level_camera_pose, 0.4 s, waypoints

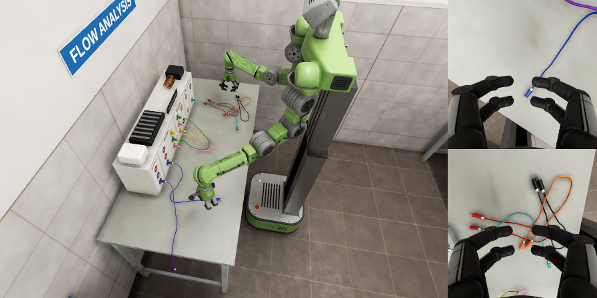R 41 1144 1466, 0 100 0, 97 0 -25, 27, tips 18 -22 130, 18 22 130, -18 21 130, -18 -21 130. L -83 1184 612, 0 100 0, -55 0 84, 26, tips 18 21 130, 18 -21 131, -18 -22 130, -18 21 131. Base. Camera 1284, 0 78 63, 100 0 0
R510786617500600500597500475027t500500500i500500500m500500500r500500500 L479796403500600500445500584026t500500500i500500500m500500500r500500500 B500500500

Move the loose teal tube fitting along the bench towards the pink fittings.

R510786616500600500597500475027t500501501i500499501m500500501 L479796403500600501445500584026 B426578501
